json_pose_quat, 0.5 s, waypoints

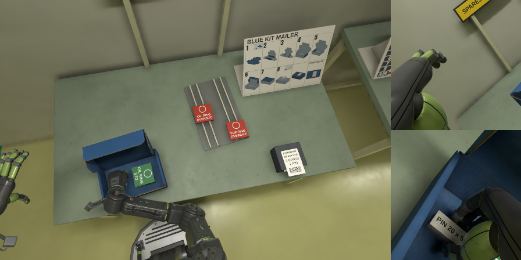R 428 59 821, 1 0 -100, 100 1 1, 23, tips 16 26 124, 21 64 126, 4 62 126, -12 60 122, -28 59 109. L 462 240 1167, 51 -31 -80, -70 40 -59, 96, tips 15 36 106, 21 -130 107, 4 -131 108, -12 -131 104, -30 -124 84. Base. Camera 181 -221 1945, 32 -10 -94, -31 -95 0
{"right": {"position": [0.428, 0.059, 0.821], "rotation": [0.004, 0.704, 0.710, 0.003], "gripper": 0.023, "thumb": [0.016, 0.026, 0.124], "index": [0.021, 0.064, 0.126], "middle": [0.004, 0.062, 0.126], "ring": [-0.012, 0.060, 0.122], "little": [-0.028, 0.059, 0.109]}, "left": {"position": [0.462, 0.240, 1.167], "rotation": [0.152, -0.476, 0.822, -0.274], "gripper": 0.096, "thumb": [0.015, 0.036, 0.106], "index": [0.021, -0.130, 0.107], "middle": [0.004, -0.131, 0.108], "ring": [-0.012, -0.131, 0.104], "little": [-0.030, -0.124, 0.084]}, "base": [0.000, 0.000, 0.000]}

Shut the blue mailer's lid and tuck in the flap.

{"right": {"position": [0.429, 0.059, 0.822], "gripper": 0.042, "thumb": [0.015, 0.018, 0.124], "index": [0.021, 0.074, 0.125], "middle": [0.004, 0.075, 0.125], "ring": [-0.013, 0.076, 0.122], "little": [-0.028, 0.077, 0.109]}, "left": {"thumb": [0.015, 0.037, 0.105], "middle": [0.004, -0.130, 0.108], "little": [-0.031, -0.126, 0.083]}}
